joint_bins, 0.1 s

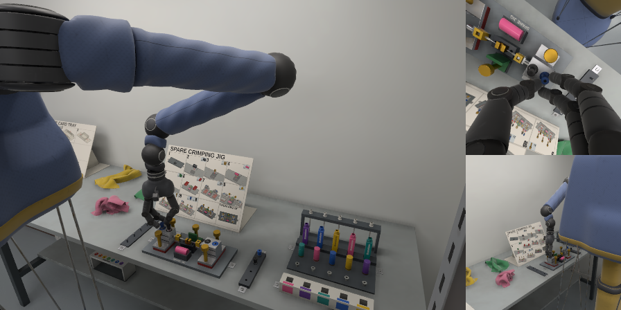R joints 82 34 -121 128 -65 -28 62, 459 -139 903, 1 0 -100, -48 88 0, 1, tips 0 -14 176, 15 19 178, -15 0 173. Torso joints 916. Base. Camera -276 -783 1543, 83 40 -38, 42 -91 -3

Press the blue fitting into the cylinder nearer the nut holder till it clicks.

128 128 128 128 128 128 128 19 128 124 128 128 129 128 128 136 129 128 128 128 128
